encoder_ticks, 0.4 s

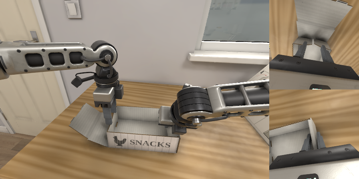R joints 104 37 -109 120 -119 73 -85, 473 -115 811, 55 0 -84, -7 -100 -5, 19. L joints 107 27 -101 91 -75 86 -33, 467 95 857, 2 -1 -100, 100 -8 2, 48. Torso joints 243. Base. Camera 130 3 1143, 88 3 -48, 4 -100 0
3237,2470,812,3411,694,2879,1077,19,3270,2360,897,3086,1193,3028,1675,48,243,0,0,2048

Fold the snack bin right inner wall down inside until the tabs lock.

3239,2460,803,3406,698,2896,1064,6,3262,2356,891,3081,1194,3026,1671,49,243,0,0,2048
